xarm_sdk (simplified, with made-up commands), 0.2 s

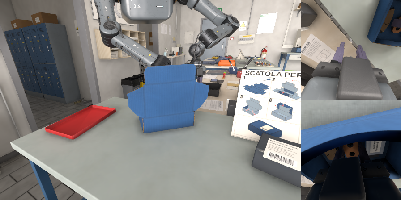R 397 0 23, 0 -1 -100, 0 -100 1, 43. L 300 210 142, 9 -1 -100, -1 -100 1, 40. Base. Camera 1039 -203 377, -92 18 -35, 20 98 -4
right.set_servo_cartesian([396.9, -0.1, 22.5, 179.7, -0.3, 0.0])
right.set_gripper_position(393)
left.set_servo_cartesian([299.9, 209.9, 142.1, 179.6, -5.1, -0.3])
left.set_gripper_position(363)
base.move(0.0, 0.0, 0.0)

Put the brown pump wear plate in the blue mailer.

right.set_servo_cartesian([396.9, -1.1, 17.5, 179.7, -0.3, 0.0])
right.set_gripper_position(529)
left.set_servo_cartesian([300.3, 209.7, 142.2, 179.6, -5.2, -0.3])
base.move(0.2, 0.0, 0.0)
